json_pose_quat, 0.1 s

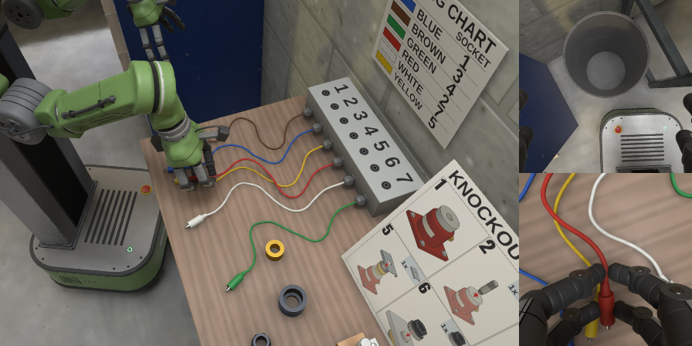R 494 -253 55, 23 2 -97, 10 -100 1, 0, tips 18 -6 147, 18 10 148, -18 13 146, -18 -11 146. L 328 188 8, 34 -1 -94, -6 -100 -1, 126, tips 18 74 147, 18 -74 147, -18 -74 147, -18 74 147. Camera 633 -720 777, -3 56 -83, 100 8 2
{"right": {"position": [0.494, -0.253, 0.055], "rotation": [0.002, -0.992, -0.049, -0.116], "gripper": 0.000, "thumb": [0.018, -0.006, 0.147], "index": [0.018, 0.010, 0.148], "middle": [-0.018, 0.013, 0.146], "ring": [-0.018, -0.011, 0.146]}, "left": {"position": [0.328, 0.188, 0.008], "rotation": [0.001, 0.984, -0.031, 0.174], "gripper": 0.126, "thumb": [0.018, 0.074, 0.147], "index": [0.018, -0.074, 0.147], "middle": [-0.018, -0.074, 0.147], "ring": [-0.018, 0.074, 0.147]}}

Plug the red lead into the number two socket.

{"right": {"position": [0.511, -0.236, 0.078], "rotation": [0.006, -0.979, -0.039, -0.202], "thumb": [0.018, 0.021, 0.131], "index": [0.018, -0.029, 0.122], "middle": [-0.018, -0.022, 0.125], "ring": [-0.018, 0.023, 0.124]}, "left": {"position": [0.327, 0.188, 0.008]}}
